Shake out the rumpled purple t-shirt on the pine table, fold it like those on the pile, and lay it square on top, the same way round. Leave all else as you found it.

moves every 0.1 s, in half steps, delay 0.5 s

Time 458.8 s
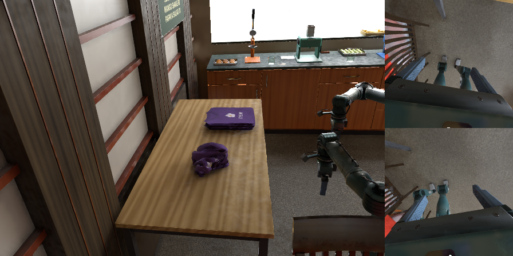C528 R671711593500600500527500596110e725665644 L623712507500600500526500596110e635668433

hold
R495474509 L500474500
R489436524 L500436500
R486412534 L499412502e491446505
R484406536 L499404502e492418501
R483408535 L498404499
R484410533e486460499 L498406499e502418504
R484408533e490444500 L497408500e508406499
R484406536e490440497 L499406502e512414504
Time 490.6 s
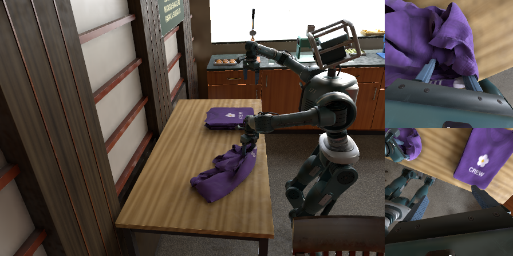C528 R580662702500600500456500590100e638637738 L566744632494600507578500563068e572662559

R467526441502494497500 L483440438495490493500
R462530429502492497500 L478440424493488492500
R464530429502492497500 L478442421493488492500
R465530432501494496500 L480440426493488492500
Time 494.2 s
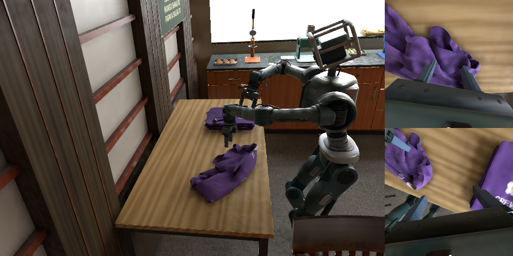C528 R569702684468594486459500591110e640653741 L536729629494600502541501591061e571653561

L505556507498514496500
L507568508498516496500
L504564508498516496500
L502550504
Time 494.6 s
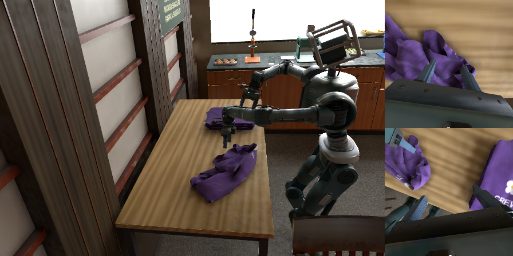C528 R570703686465593485460500592110e646654742 L535731632492600503540500592061e572656566

L502532501
L500526500500500500500
L500524500
L500516500
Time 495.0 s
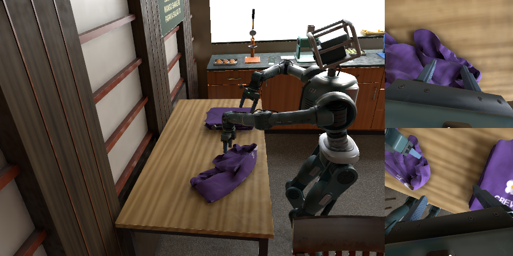C528 R570703686466593485460500592110e646654742 L536743634496600502549500587061e573663570

hold
hold
hold
hold
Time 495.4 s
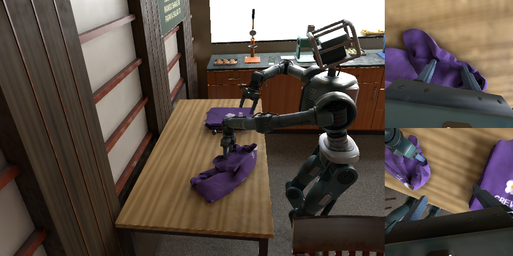C528 R570703686466593485460500592110e646654742 L536751634497600502551500586060e575669573

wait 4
L500502500500500500497
hold
L500502500500500500497
hold
L500500500500500500497
Le499492502
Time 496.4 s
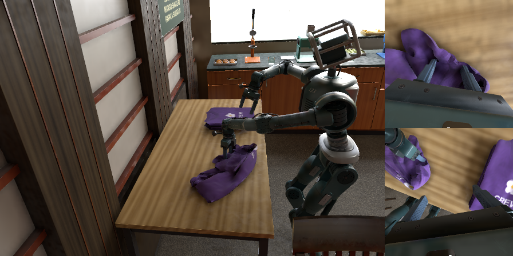C528 R570703686466593485460500592110e646654742 L536752634497600502551500586060e575670573

L500502500500500500497
R500500500
L501502498500500500497
hold
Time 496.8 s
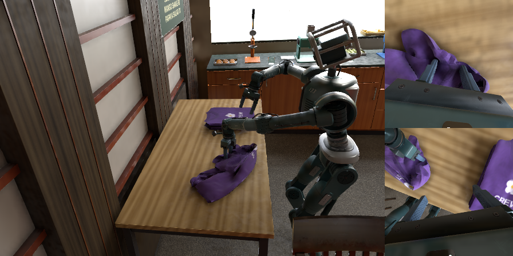C528 R570703686466593485460500592110e646654742 L536752634497600502551500586055e575670573

L500500500500500500497
hold
L500502500500500500497
hold
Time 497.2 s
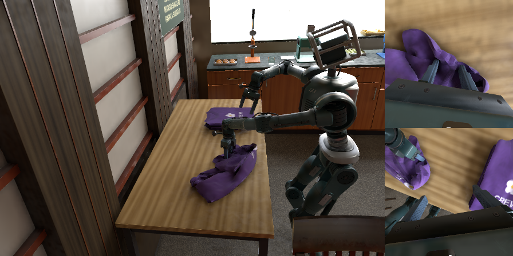C528 R570703686466593485460500592110e646654742 L536752634497600502551500586049e575669574

L500502500500500500497
hold
L500502500500500500497
hold
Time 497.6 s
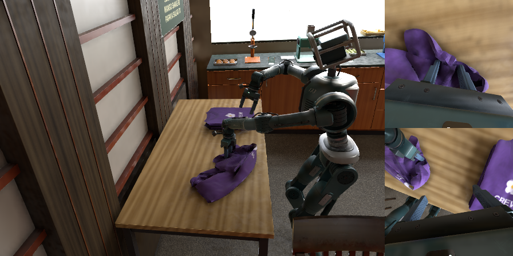C528 R570703686466593485460500592110e646654742 L536752634497600502551500586044e575669573

L500500500500500500497
hold
L500502500500500500497
hold
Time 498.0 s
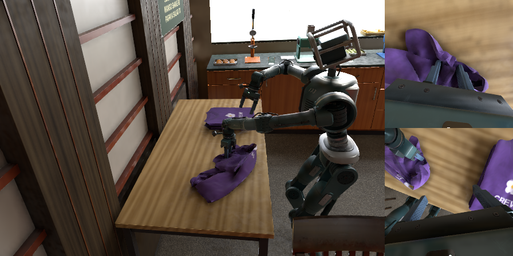C528 R570703686466593485460500592110e646654742 L536752634497600502551500586039e575669573

L500502500500500500497
hold
L500502500500500500497
hold
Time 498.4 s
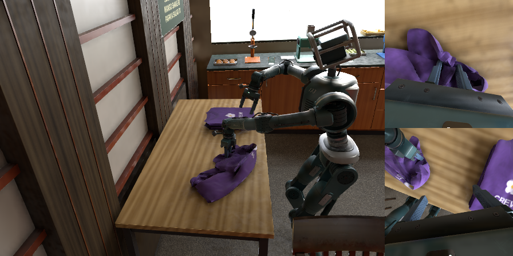C528 R570703686466593485460500592110e646654742 L536752634497600502551500586033e575669573

L500502500500500500497
hold
L498502499500500500497
hold
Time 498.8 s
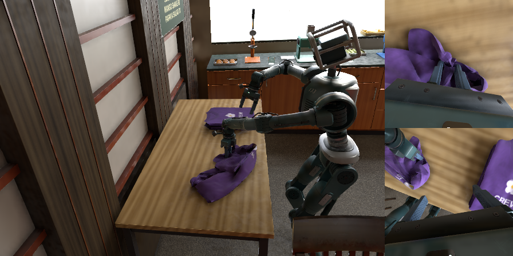C528 R570703686466593485460500592110e646654742 L536752634497600502551500586028e575669573

L500502500500500500497
hold
L500502500500500500497
hold
